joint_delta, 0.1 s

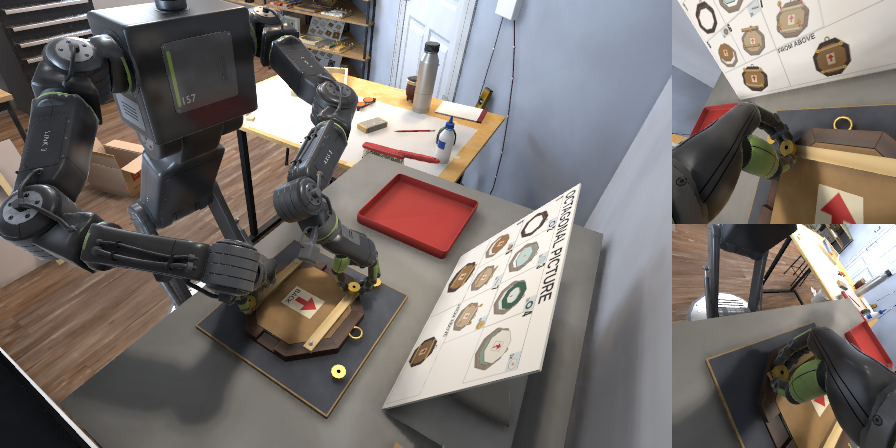R joints 62 38 -65 74 104 -98 -100, 458 -202 54, 0 0 -100, -69 73 0, 16, tips 16 31 124, 24 61 125, 6 62 126, -10 43 56, -22 42 51. L joints 75 -8 -90 54 41 -95 109, 577 -39 53, 0 -1 -100, -71 -70 0, 16, tips 14 -31 125, 23 -63 125, 6 -62 125, -10 -43 56, -22 -41 51. Torso joints 462. Base. Camera 876 -457 632, -50 59 -64, 75 67 4

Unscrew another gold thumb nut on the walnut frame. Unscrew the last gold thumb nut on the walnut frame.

R518465482464484439412485t500518494i498492497m500490496r500500500l500500500 L496450518408502464543485t502482494i500509498m500509496r500501500l500500500 B500500500
